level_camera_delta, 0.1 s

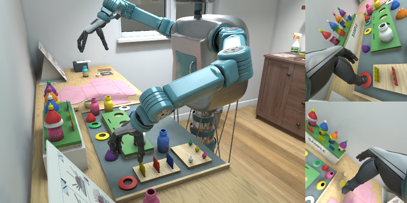R -277 184 1130, 0 100 0, -92 0 -40, 96, tips 15 -12 123, 21 106 124, 4 106 125. L -77 424 614, 0 100 0, 87 0 -49, 62, tips 15 -8 125, 21 -85 126, 4 -85 126. Base. Camera 520, 0 37 93, 100 1 0

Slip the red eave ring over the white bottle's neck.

R500500500 L496519474499474501501t500500500i500500500m500500500
